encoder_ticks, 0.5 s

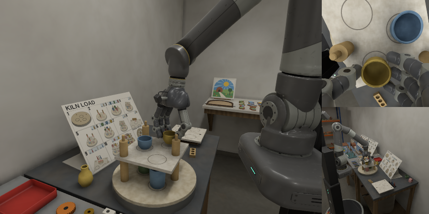R joints 76 -8 60 135 1 53 -3, 409 -65 184, 9 3 -100, 80 -60 5, 47, tips 0 -35 176, 30 27 177, 0 35 179, -30 27 177. Torso joints 766. Base. Camera 361 558 441, 13 -96 -24, -99 -14 2
2907,1955,2725,3589,2054,2651,2014,47,0,-35,176,30,27,177,0,35,179,-30,27,177,766,0,0,2048

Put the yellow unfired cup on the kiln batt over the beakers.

2916,1995,2742,3589,2029,2631,2047,32,0,-30,175,30,26,177,0,25,177,-30,26,177,766,0,0,2048
